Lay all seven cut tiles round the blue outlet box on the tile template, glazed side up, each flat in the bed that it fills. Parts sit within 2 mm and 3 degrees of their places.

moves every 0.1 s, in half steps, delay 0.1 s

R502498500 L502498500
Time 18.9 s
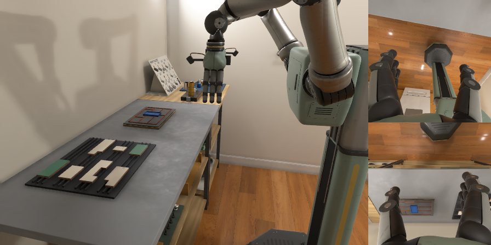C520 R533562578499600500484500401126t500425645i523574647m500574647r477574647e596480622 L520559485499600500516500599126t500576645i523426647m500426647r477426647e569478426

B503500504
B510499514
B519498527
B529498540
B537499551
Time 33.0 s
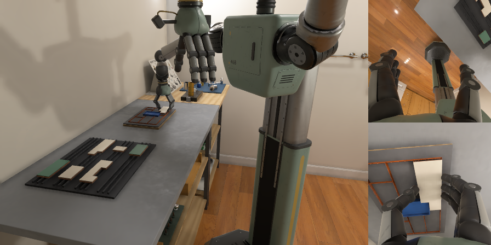C520 R463624650503600500597497476046t500469645i523532647m500532647r477532647e522509646 L497529422500600499458500591126t500576645i523426647m500426647r477426647e571449400

R502504500
Rt500500499i500502500m500501500r500501500
Rt500499500m500502500r500502500
Rt500495500i500505500m500505500r500505500
Rt500492500i500507500m500508500r500508500
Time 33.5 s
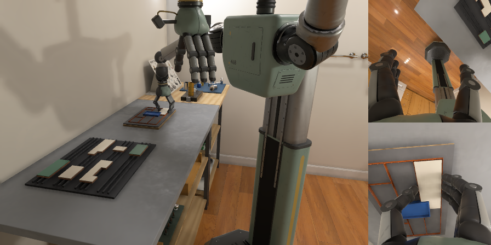C520 R463625650503600500597497476049t500467645i523534647m500533647r477533647e522510646 L497529422500600499458500591126t500576645i523426647m500426647r477426647e571449400

Rm500506500r500506500
Rt500495500
R501492498m500501500
R501476498
R500460490e515500503
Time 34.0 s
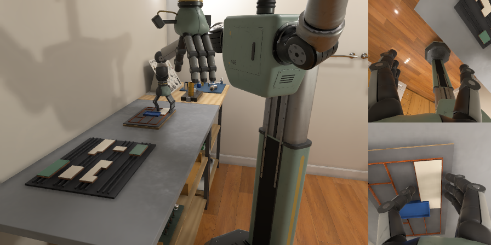C520 R463624650503600500597497476063t500459645i523540647m500540647r477540647e522510646 L498529422500600499458500591126t500576645i523426647m500426647r477426647e571449400

R488446466
R473444438
R461462411
R450484392
R447496389
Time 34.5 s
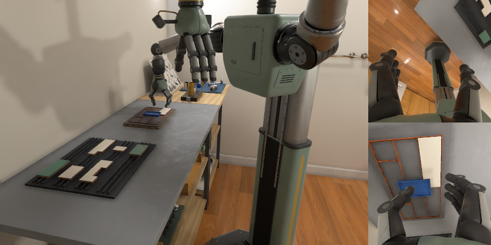C520 R458613637503600500597497476064t500459645i523540647m500540647r477540647e521510646 L498529422500600499458500591126t500576645i523426647m500426647r477426647e571448400

R447500389
R449500387
R452498390
R451496388500498502500
R449498389
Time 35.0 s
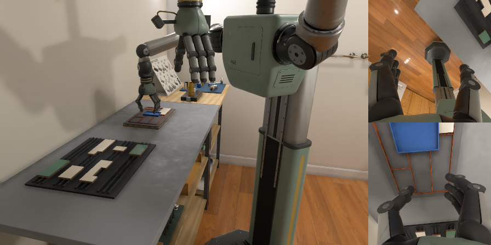C520 R443613607503600500597497476064t500459645i523540647m500540647r477540647e501516639 L497529422500600499458500591126t500576645i523426647m500426647r477426647e571448400

R447498387
R447500389
R449498389e413516428
R451498388e416496421
R449496389e416482411
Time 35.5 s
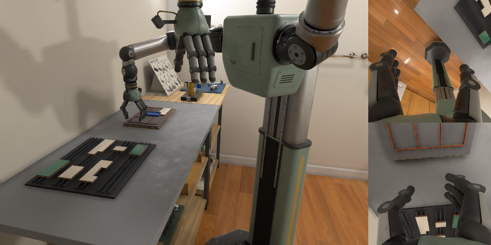C520 R429613576503600500597497476064t500459645i523540647m500540647r477540647e478522623 L497529422500600499458500591126t500576645i523426647m500426647r477426647e571448400

R449498389e424472403
R449498389e430464393
R449498389e436462384 Le493498497
R448498393500498502500e446480385
R451498394e459500384
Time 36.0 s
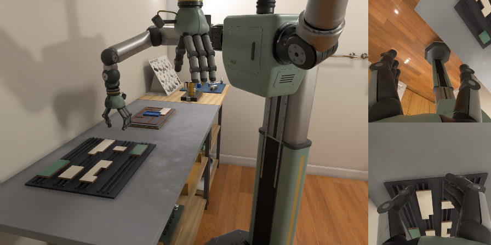C520 R414613546503600500597497476064t500459645i523540647m500540647r477540647e458514596 L498529422500600499458500591126t500576645i523426647m500426647r477426647e571448400

R460504409e468510397
R469508427e479510410
R481514455e490516439
R490518476e495514460
Re495510481
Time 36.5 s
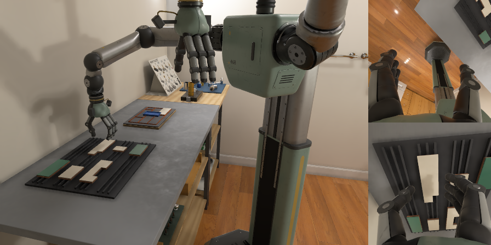C520 R404615524503600500597497477064t500459645i523540647m500540647r477540647e451516572 L498529421500600499458500591126t500576645i523426647m500426647r477426647e572448400

hold
hold
hold
hold
R504508499t500501500i500499500m500499500r500499500
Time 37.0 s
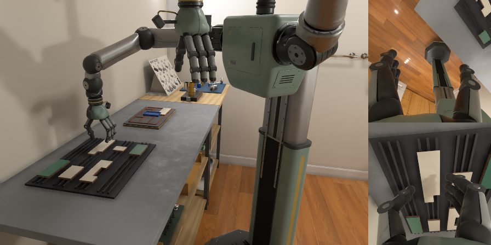C520 R403616523502600500597498477064t500459645i523540647m500540647r477540647e451517570 L498529422500600499458500591126t500576645i523426647m500426647r477426647e572449400

R506518501t500502500
R506528501t500507500i500496500m500496500r500496500
R504532501498500500500t500503500i500497500m500497500r500497500
R504532499i500499500m500499500r500499500
R502524501t500506499i500496499m500496499r500496499
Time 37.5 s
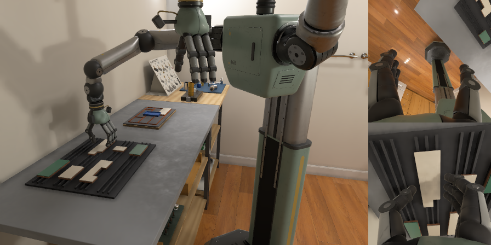C520 R404622523503600500597497477058t500462645i523538647m500538647r477538647e451520570 L498529422500600499458500591126t500576645i523426647m500426647r477426647e572449400

R504514501t500503500i500497500m500497500r500497500
R505504503t500505500i500495500m500495500r500495500
Rt500504500i500495500m500495500r500495500
Rt500504500i500495500m500495500r500495500
Ri500498500m500498500r500499500
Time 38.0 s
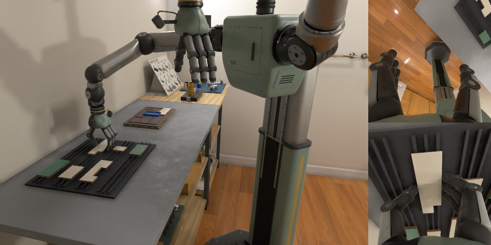C520 R404626523502600499597498477048t500467645i523533647m500533647r477533647e451522569 L498529422500600499458500591126t500576645i523426647m500426647r477426647e572449400

Rt500511498i500495499m500495499r500495499
Rt500519495i500491498m500491498r500491498
Rt500519495
R502498501i500490498m500490498r500490498
Rt500516496
Rt500515496i500491498m500491498r500491498
Rt500514497r500492499
Ri500492499m500492499
hold
R502488501t500513497i500493499r500493499
R502470501m500493499
R509450512500510500500
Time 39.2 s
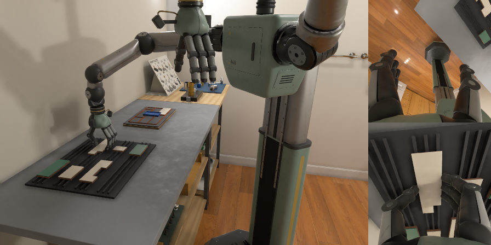C520 R404626523502600499597498477045t500469645i523531647m500531647r477531647e451522570 L498529422500600499458500591126t500576645i523426647m500426647r477426647e572449400

R522434532500526500500t500512497
R534438560500546500500e515458574 Le496500501
R548460583500566500500e526470593 Le496500501
R556484592500576498500e536494600
R553494588500580498500
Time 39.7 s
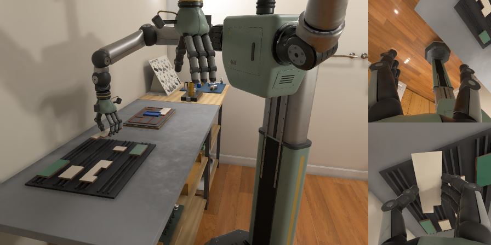C520 R410612535501600499585498447045t500468645i523531647m500531647r477531647e455513587 L498529422500600500458500591126t500576645i523426647m500426647r477426647e572449400

R547498579502582500500
R546498575502582500500
R543498570500580498500
R543496568500580498500
R543498568502580500500e544504556
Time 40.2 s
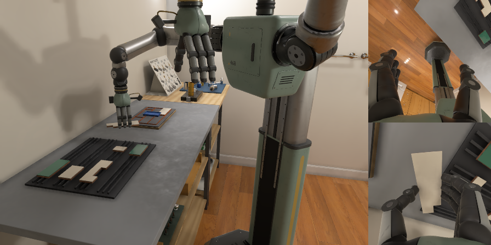C520 R423612557501600497524497403045t500468645i523531647m500531647r477531647e467516612 L497529422500600499458500591126t500576645i523426647m500426647r477426647e572449400

R543498568502582500500e550500554
R542498566502582500500e553502549
R542498566500580500500e553504551
R540496567500580500500
R543496568502580500500
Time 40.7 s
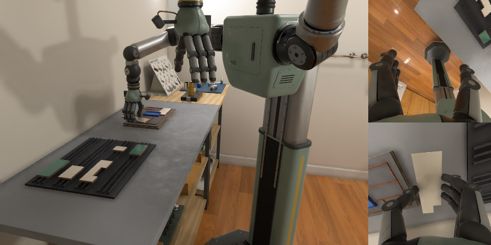C520 R434612576499600498450497413045t500468645i523531647m500531647r477531647e482517627 L498529422500600499458500591126t500576645i523426647m500426647r477426647e571449400

R545496570502582500500
R545496572500580500500
R547498579500580500500
R551500585502580500500
R550508581502572500500
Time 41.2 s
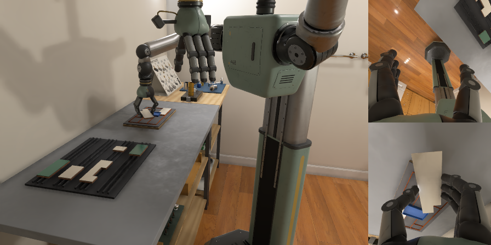C520 R445612596498600499404498472045t500468645i523531647m500531647r477531647e501518639 L497529422500600499458500591126t500576645i523426647m500426647r477426647e571449400

R545520572502562500500
R532530550500546500500
R518534525500528502500
R506526507502516501500
R502510500
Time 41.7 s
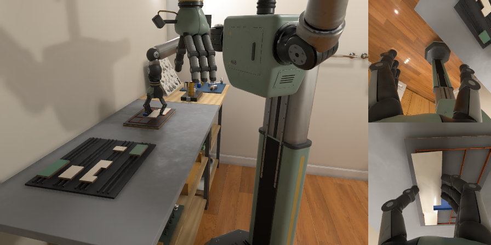C520 R454619612498600500403498522045t500468645i523531647m500531647r477531647e515518644 L498529422500600499458500591126t500576645i523426647m500426647r477426647e571449400

hold
hold
hold
hold
hold
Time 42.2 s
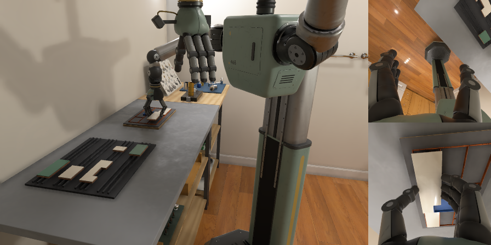C520 R454620612498600501403497525045t500468645i523531647m500531647r477531647e514518644 L498529422500600499458500591126t500576645i523426647m500426647r477426647e571449400

R501498498
hold
R503498497
hold
hold
R502498500498500500500
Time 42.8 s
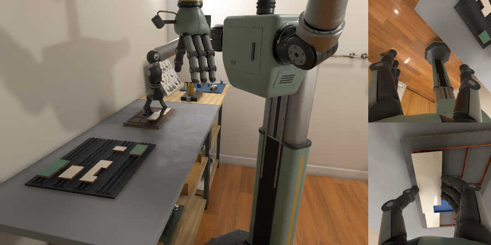C520 R454620612498600501403497525045t500468645i523531647m500531647r477531647e514518644 L498529422500600499458500591126t500576645i523426647m500426647r477426647e571449400

R503502497
R503504497
R503506497
R502506500
R502506500t500509498i500495499m500495499r500495499
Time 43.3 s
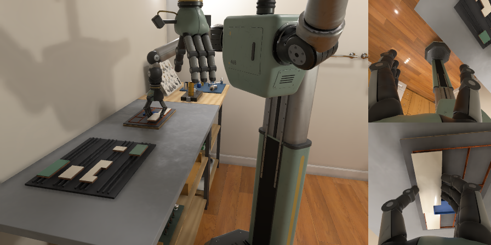C520 R454622612498600500403498525045t500468645i523531647m500531647r477531647e514518644 L498529422500600499458500591126t500576645i523426647m500426647r477426647e571449400

R502506500t500503500i500498500m500498500r500498500
R501506498t500499500i500501500m500501500r500501500
R501504498
R504502499i500501500m500501500r500501500
R504500499t500499500i500501500m500501500r500501500
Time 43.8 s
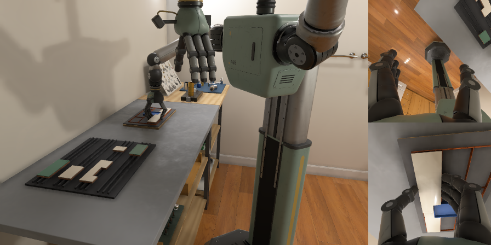C520 R454624612498600500403498525048t500466645i523533647m500533647r477533647e513518644 L498529422500600499458500591126t500576645i523426647m500426647r477426647e571449400

Rt500497500i500503500m500503500r500503500
Rt500493500i500506500m500506500r500507500
Rt500492500i500507500m500507500
Rt500494500
R502498500
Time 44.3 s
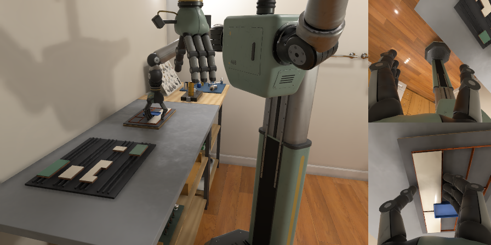C520 R454624612498600500403498525058t500462645i523538647m500538647r477538647e513518644 L498529422500600499458500591126t500576645i523426647m500426647r477426647e571449400

R502496500
R502482500
R501464496500498500500e511506502
R494450473500482500500
R485444446500460500500
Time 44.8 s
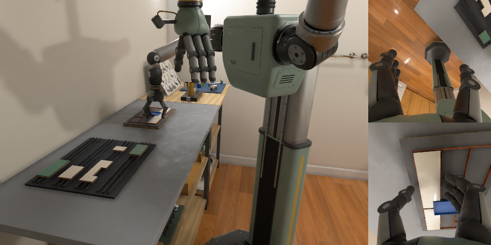C520 R454621612498600500403498524064t500459645i523540647m500540647r477539647e514518644 L497529422500600499458500591126t500576645i523426647m500426647r477426647e571449400

R478460423500440500500
R470480408500426500500
R472494408500420498500
R474498414500420498500
R475498420498420500500
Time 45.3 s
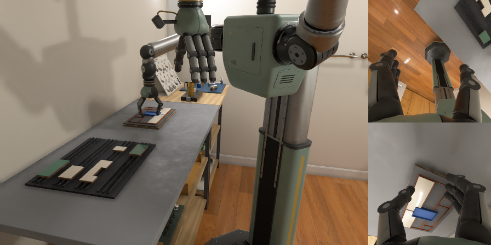C520 R448613591498600499405498468064t500459645i523540647m500540647r477539647e500518639 L497529422500600499458500591126t500576645i523426647m500426647r477426647e571449400

R478498425498420500500
R481498428500422500500
R479496429500422500500e439496457
R480498431498422500500e444494454
R478496431498420500500e445496451
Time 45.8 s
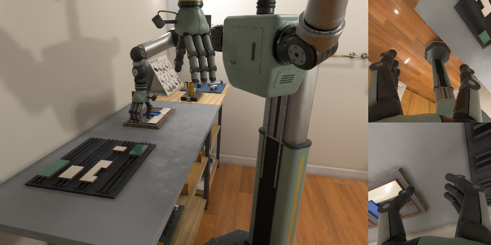C520 R441613571500600498453498412064t500459645i523540647m500540647r477539647e483518628 L498529422500600499458500591126t500576645i523426647m500426647r477426647e571449400

R480498431498420500500e445498447
R480498431498420500500e450496444
R479498429500420502500
R481498426500420502500
R478498425500422500500
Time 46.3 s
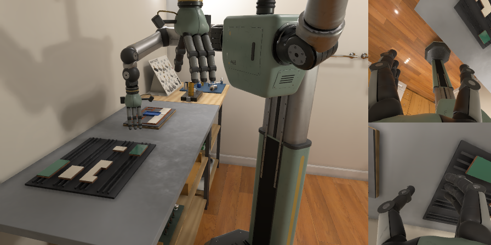C520 R435613552501600498527497404064t500459645i523540647m500540647r477539647e468517613 L498529422500600499458500591126t500576645i523426647m500426647r477426647e571448400

R477498421498420500500e453484421 Le498500500
R477498417498422500500e455476414
R474498414498424500500e458476407
R475502418500434500500e464488408
R476506423500444500500
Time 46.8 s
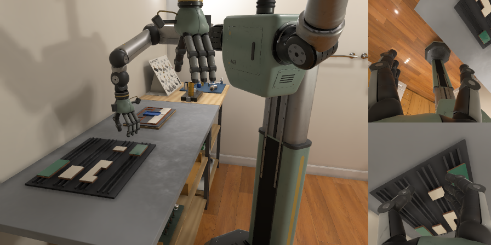C520 R428613530503600499585497447064t500459645i523540647m500540647r477539647e456513591 L498529422500600499458500591126t500576645i523426647m500426647r477426647e571448400

R485512446500462500500
R493518469499476502500
R500514490499488502500
hold
hold
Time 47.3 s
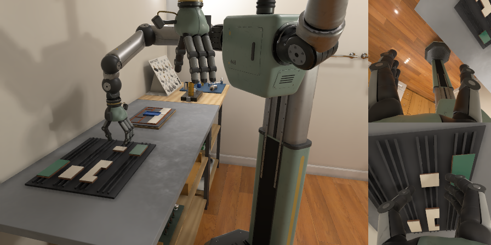C520 R424616517503600500597497478064t500459645i523540647m500540647r477539647e452514577 L498529421500600499458500591126t500576645i523426647m500426647r477426647e572448400

hold
hold
R502498500
R502502500t500501500i500499500m500499500r500499500
R502510500t500505500i500498500m500498500r500498500
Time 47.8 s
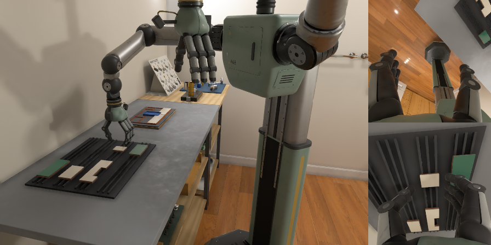C520 R424616517503600499597497478064t500459645i523540647m500540647r477539647e452514577 L498529422500600499458500591126t500576645i523426647m500426647r477426647e572448400

R502522500t500503500i500497500m500497500
R504532499t500503500i500498500m500498500
R503532497t500501500
R501528496
R501520498t500504500i500498500m500497500r500497500
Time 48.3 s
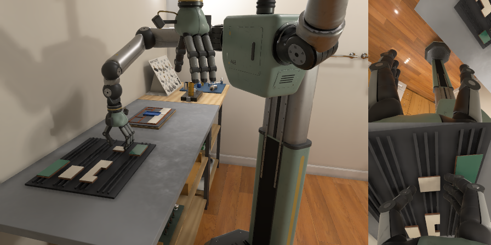C520 R424623517503600500597497477059t500462645i523538647m500538647r477538647e452517576 L498529422500600499458500591126t500576645i523426647m500426647r477426647e572448400

R502510501t500501500i500499500m500499500r500499500
Rt500504500i500496500m500496500r500496500
Rt500505500i500495500m500495500r500495500
R502498501t500505500i500495500m500495500r500495500
Rt500505500i500495500m500494500r500495500
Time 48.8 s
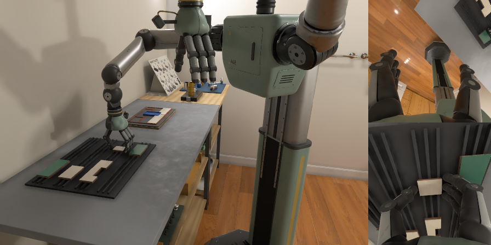C520 R424626516503600499597497477052t500465645i523535647m500534647r477534647e452519575 L498529422500600499458500591126t500576645i523426647m500426647r477426647e572448400

Rt500502500i500499500m500499500r500499500
Rt500505499i500498499m500498499r500498499
Rt500508498i500497499m500496499r500497499
R502498501t500509498i500496499m500495499
Rt500509498i500495499m500494499r500495499
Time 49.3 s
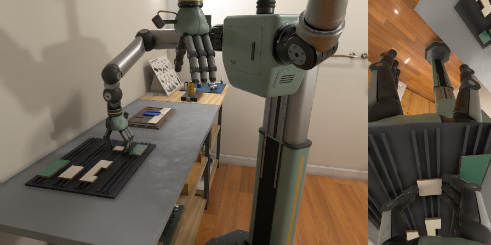C520 R424626517503600499597497477046t500468645i523531647m500532647r477531646e452519575 L498529422500600499458500591126t500576645i523426647m500426647r477426647e572448400

R502498501
hold
Rt500509498
hold
R502482501
R503462503
R505442521
R507434548
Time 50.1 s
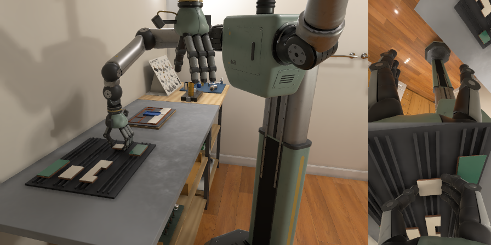C520 R424623517503600499597497478046t500469645i523531646m500532647r477530646e452517576 L497529422500600499458500591126t500576645i523426647m500426647r477426647e572448400

R511448584
R516472611e532478595
R516492622
R516498622
R516500622500502498500
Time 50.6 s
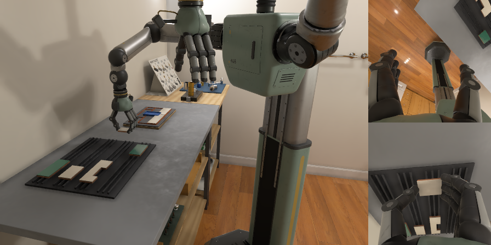C520 R426612540502600499597498477046t500469645i523531646m500532647r477530646e459511598 L498529422500600500458500591126t500576645i523426647m500426647r477426647e571448399

R516498622
R518498621
R518498619
R518498621
R516498622
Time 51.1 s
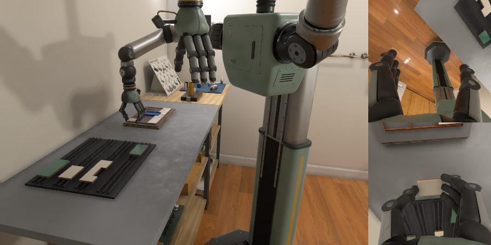C520 R430612573503600498597497477046t500469645i523531646m500532647r477530646e476513622 L498529422500600500458500591126t500576645i523426647m500426647r477426647e571448399

R515496618
R516496620502502501500
R516498620e560520535
R518498621e554520530
R517496617500500500500e546516520
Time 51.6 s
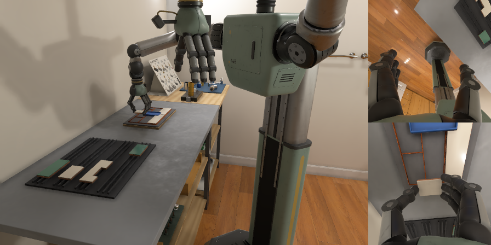C520 R434613607503600499597497476046t500469645i523531646m500532647r477530646e495517636 L498529422500600499458500591126t500576645i523426647m500426647r477426647e571448400

R517498617
R515500618500502500500
R516498620
R516498620
R517502615
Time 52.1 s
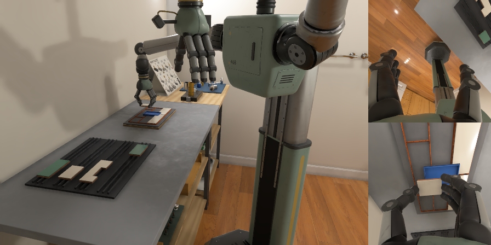C520 R438613640503600498597497475046t500469645i523531646m500532647r477530646e505520641 L498529422500600499458500591126t500576645i523426647m500426647r477426647e571448400

R515514599
R512526579
R507532546
R504530518
R502518501
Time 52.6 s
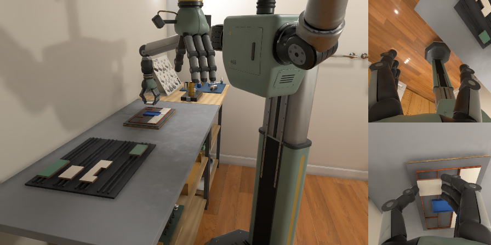C520 R440618664503600498597496475046t500469645i523531646m500532647r477530646e502519639 L498529422500600499458500591126t500576645i523426647m500426647r477426647e571448400

hold
hold
hold
hold
hold
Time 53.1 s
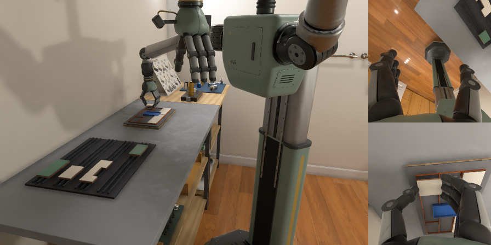C520 R440621665503600499597497475046t500469645i523531646m500532647r477530646e501520639 L498529422500600499458500591126t500576645i523426647m500426647r477426647e571448400

R501498496
hold
hold
hold
R502498500
R500500500502502500500
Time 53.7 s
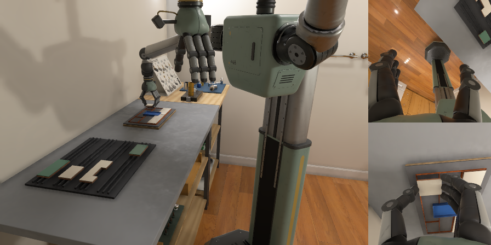C520 R440621664503600499597497475046t500469645i523531646m500532647r477530646e501520639 L498529422500600499458500591126t500576645i523426647m500426647r477426647e571448400

R500502500
R500504500
R502506500
R502506500
R502504500
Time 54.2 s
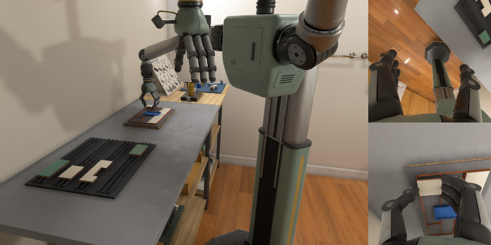C520 R440623665503600500597497474046t500469645i523531646m500532647r477530646e499520638 L497529422500600499458500591126t500576645i523426647m500426647r477426647e571448400

R502504500t500507499i500497500m500495499r500497500
R504504499t500502500i500499500m500498500r500499500
R504502499t500499500i500501500m500501500r500501500
hold
Rt500499500i500501500m500501500r500501500
